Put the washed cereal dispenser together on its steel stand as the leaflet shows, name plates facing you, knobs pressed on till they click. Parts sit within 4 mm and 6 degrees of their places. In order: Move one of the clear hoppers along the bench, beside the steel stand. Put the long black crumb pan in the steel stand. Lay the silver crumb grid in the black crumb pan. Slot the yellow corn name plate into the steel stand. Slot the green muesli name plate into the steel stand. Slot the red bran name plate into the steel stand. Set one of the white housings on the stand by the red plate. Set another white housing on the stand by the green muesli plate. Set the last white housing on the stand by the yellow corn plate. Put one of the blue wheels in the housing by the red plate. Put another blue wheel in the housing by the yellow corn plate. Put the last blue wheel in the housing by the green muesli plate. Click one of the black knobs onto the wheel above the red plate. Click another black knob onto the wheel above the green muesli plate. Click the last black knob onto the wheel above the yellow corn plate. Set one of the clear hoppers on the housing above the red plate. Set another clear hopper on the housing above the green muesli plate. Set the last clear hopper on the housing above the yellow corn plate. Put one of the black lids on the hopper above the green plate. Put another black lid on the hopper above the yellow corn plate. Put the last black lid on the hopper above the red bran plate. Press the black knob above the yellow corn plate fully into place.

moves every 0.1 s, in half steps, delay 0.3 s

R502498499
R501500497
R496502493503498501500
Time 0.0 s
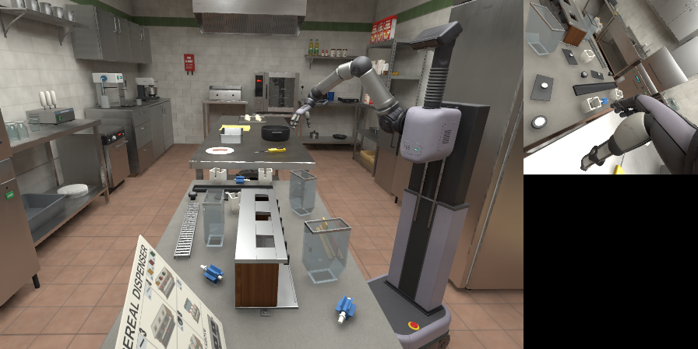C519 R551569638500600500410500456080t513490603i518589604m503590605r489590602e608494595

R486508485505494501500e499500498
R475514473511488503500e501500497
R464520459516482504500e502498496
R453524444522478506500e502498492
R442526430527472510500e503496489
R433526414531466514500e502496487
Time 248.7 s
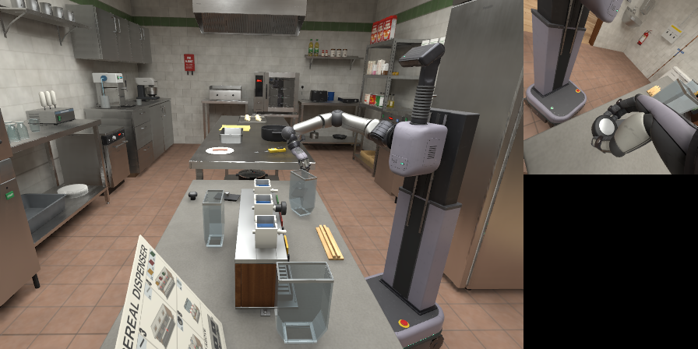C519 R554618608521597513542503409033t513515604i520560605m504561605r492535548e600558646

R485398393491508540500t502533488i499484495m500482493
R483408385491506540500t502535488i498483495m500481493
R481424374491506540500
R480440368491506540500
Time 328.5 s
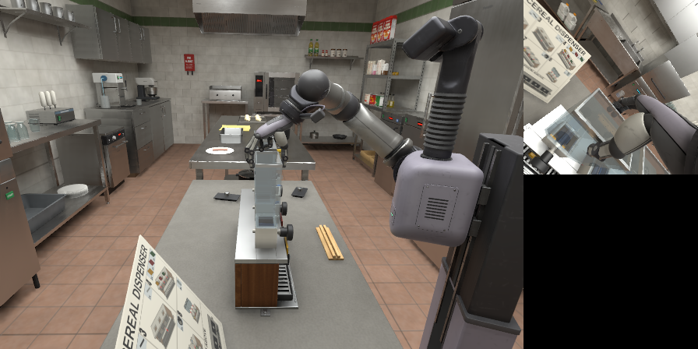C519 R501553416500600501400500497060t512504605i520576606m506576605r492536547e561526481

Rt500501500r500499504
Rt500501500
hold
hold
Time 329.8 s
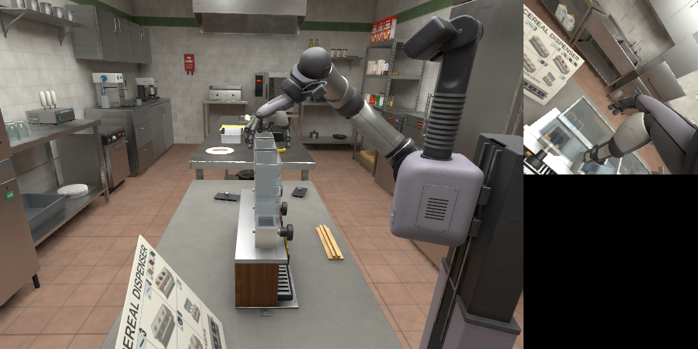C519 R502541418500600501400500498073t512496604i520582606m505582606r492534555e563522479

R540496643500508500500e558524610
R540498643500508500500e561530603
R539500644e566534596
R536500644501508497500e565536587
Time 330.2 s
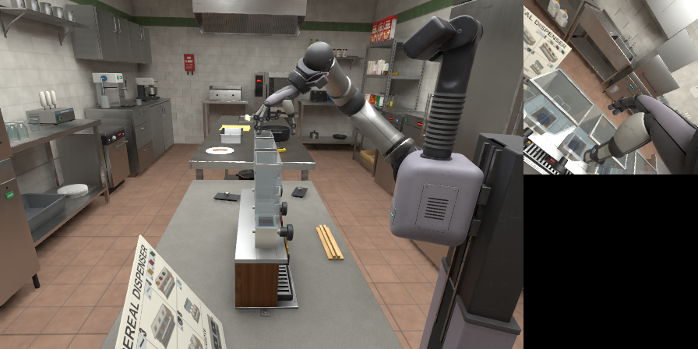C519 R507537439500600500400500502073t512496604i520582606m505582606r492534555e569523494

R532500641501508497500e566536577
R530500642501508497500e564538569
R530500642502508499500e567540563
R534500645e569542557
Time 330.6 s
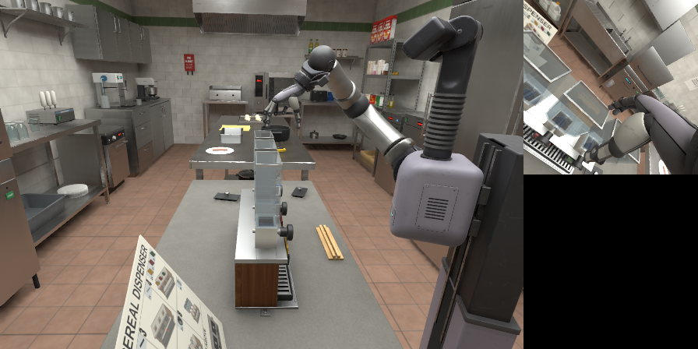C519 R513537462500600500400500506073t512496604i520582606m505582606r492534555e579528510

R539500642500508500500e570542552
R546500640500508500500e570540544
R549500638500508500500e567540539
R547500639502508499500
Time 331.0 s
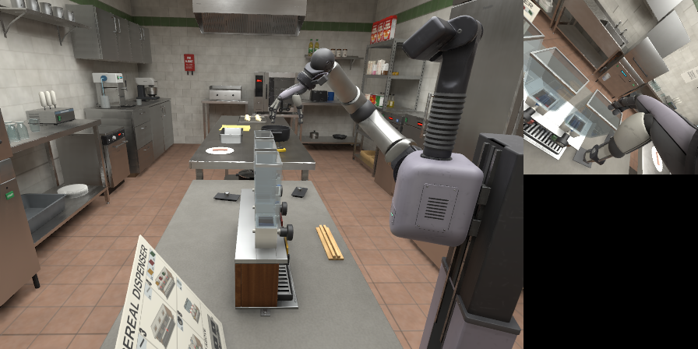C519 R517537482500600500400500510073t512496604i520582606m505582606r492534555e589534520

R544502641502508499500
R539512642502508499500
R538524640500508500500
R537542634500508500500
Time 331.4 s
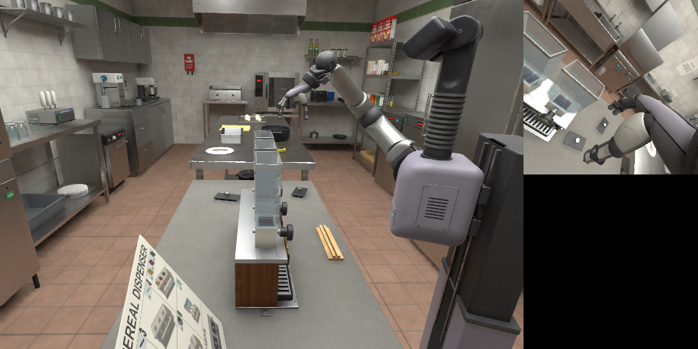C519 R525538507500600500401500514073t512496604i520582606m505582606r492534555e600541527

R536560628
R531582616502506499500
R529598604502508499500
R524612592
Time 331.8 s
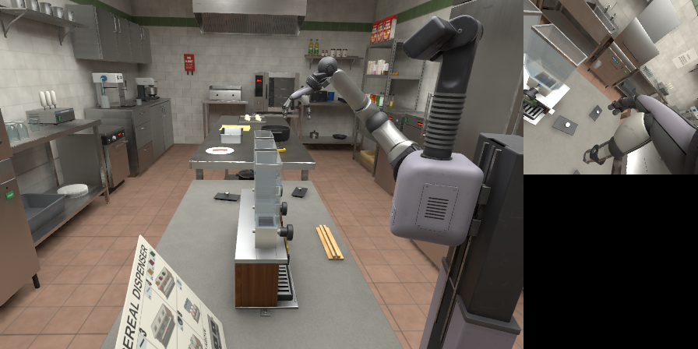C519 R531542529500600499402500518073t512496604i520582606m505582606r492534555e609546530

R523620582500508500500
R522624577501508502500
R521626576501508502500
R521626576500508500500
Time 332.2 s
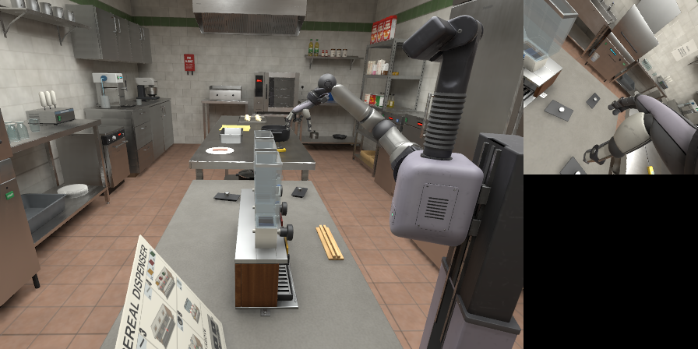C519 R536557546500600500402501522073t512496604i520582606m505582606r492534555e618554532

R520626574500508500500
R520626574500508500500
R520628574500508500500
R521628576500508500500
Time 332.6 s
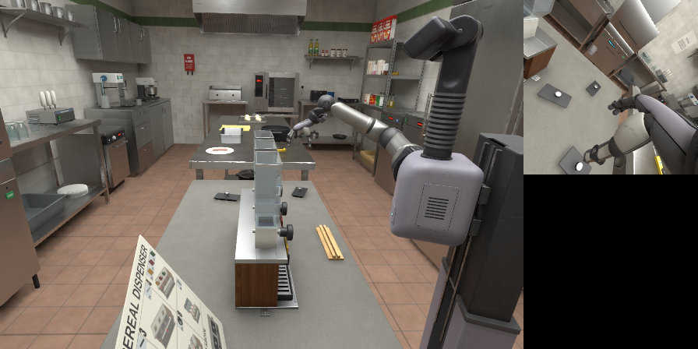C519 R539577558500600499403500526073t512496604i520582606m505582606r492534555e626562533

R521628576500508500500
R521628576502508499500
R522624573503508501500
R519614563503506501500
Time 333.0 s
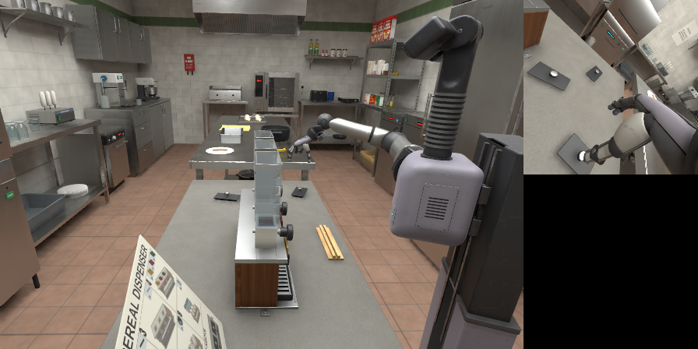C519 R542598570500600499405501530073t512496604i520582606m505582606r492534555e630565532

R516600551501506502500
R509584532
R506570518
R503550505
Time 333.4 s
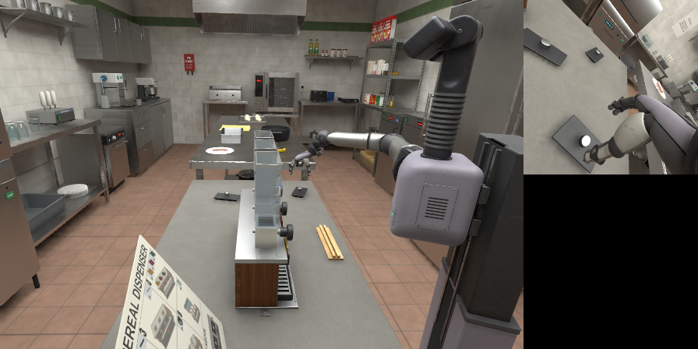C519 R545617582500600499406500533073t512496604i520582606m505582606r492534555e628567532

R503530501
R501514497
hold
hold
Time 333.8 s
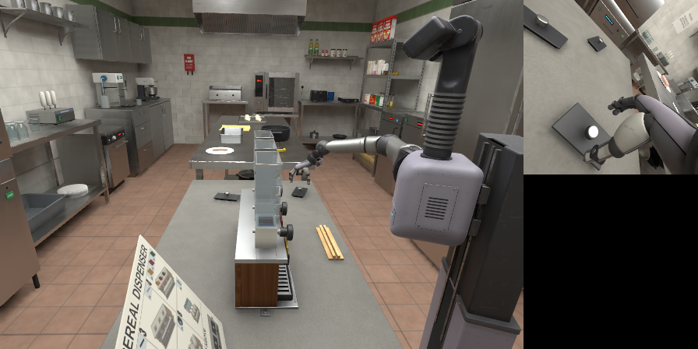C519 R546628585500600499406500535073t512496604i520582606m505582606r492534555e625568533

hold
hold
hold
hold
R498496497
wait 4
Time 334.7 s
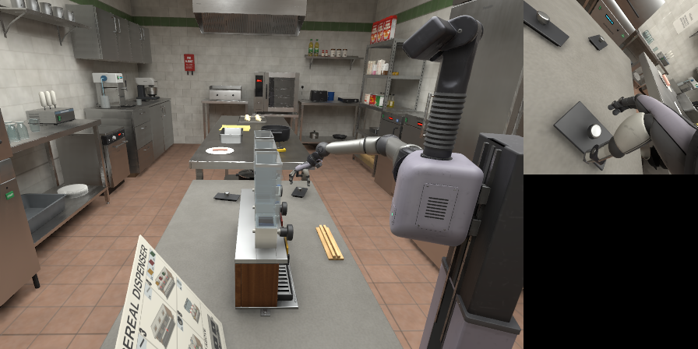C519 R546629585500600499406500535073t512496604i520582606m505582606r492534555e625568533

R502510499502498499500t500508500i500493500m500492500
R503520501t500512500i500490500m500489500
R503530501502498499500t500511500i500490500m500489500
R502532499502498499500t500510500i500490500m500490500
R502528499t500504500i500497500m500495500
R501520497t500503500i500496500m500496500
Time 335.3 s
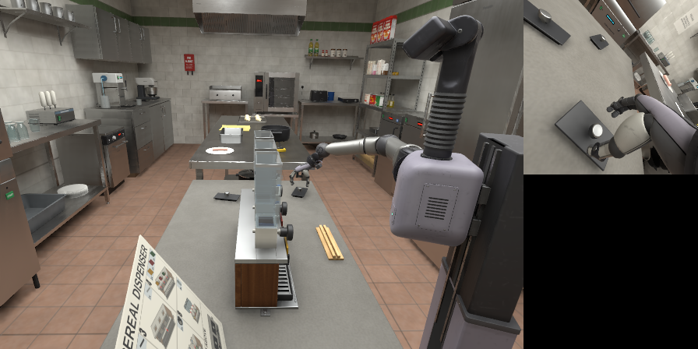C519 R546631585500600500406500534056t513505605i520574606m505574606r492534555e624568533

R499512498t500502499i500498499m500498499
Rt501512498i499493499m500493498r500500498
Rt500503500i500498500m500498500r499500500
Rt500498500i500501500m500502500r500500501
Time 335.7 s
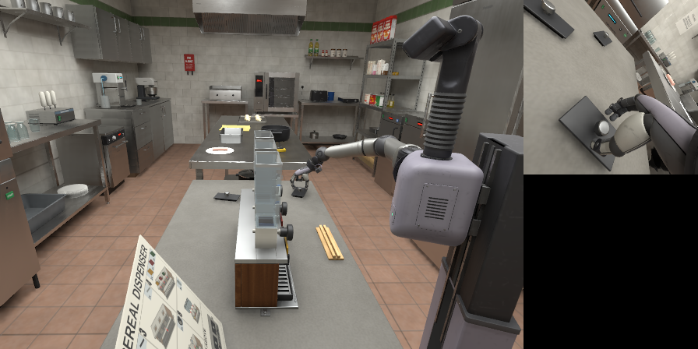C519 R546635585500600500406500533043t513511605i520567606m505566606r492534555e623569533

Rm500503501
hold
Rt500504500i500495500m500496500
Ri500495500m500495500
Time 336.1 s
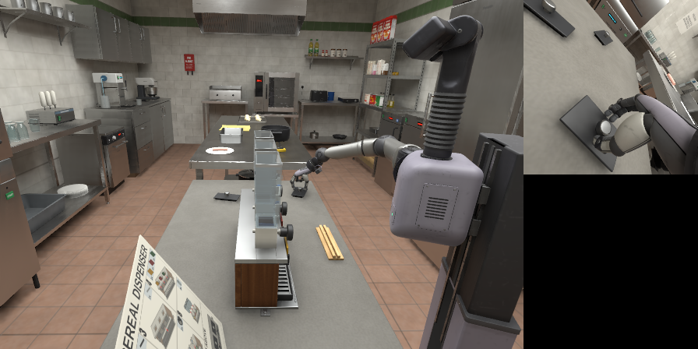C519 R546636585500600500406500533037t513515604i520565605m505565605r492534555e622569533

Ri500495500m500495500
Rt500504500i500495500m500495500
R501498497m500495500
Rt500503500i500496500m500495500
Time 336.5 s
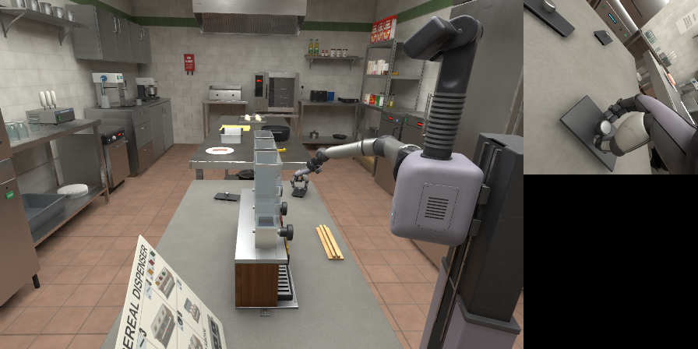C519 R546636585500600500406500533032t513517604i520561605m505561605r492534556e622569533

Rt500503500i500495500m500495500
Rt500503500m500495500
Rt500504500i500495500m500495500
Rt500499500i500495500m500497500
